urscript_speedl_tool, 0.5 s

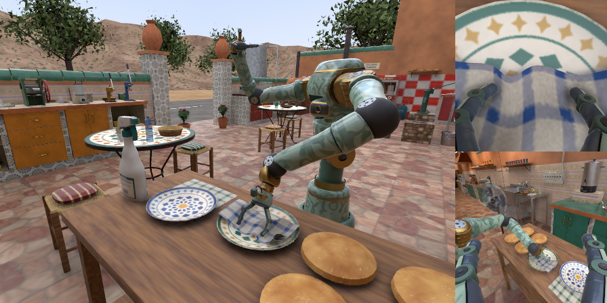R 64 -140 989, 16 7 -98, -99 -2 -16, 83, tips 0 -50 96, 0 49 97. L 62 353 520, -39 82 -43, -75 0 67, 62, tips 0 39 97, 0 -34 96. Camera 1167, 0 28 96, 100 0 0

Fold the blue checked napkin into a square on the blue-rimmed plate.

speedl(in_tool([0.000, 0.001, 0.002, 0.00, 0.00, 0.00]), a=5) # right
rq_move(0) # right
set_thumb([0.000, 0.000, 0.000]) # right
set_index([0.000, 0.000, 0.000]) # right
speedl(in_tool([0.009, -0.001, -0.011, 0.00, 0.00, 0.00]), a=5) # left
rq_move(138) # left
set_thumb([0.000, -0.003, -0.002]) # left
set_index([0.000, -0.004, 0.000]) # left
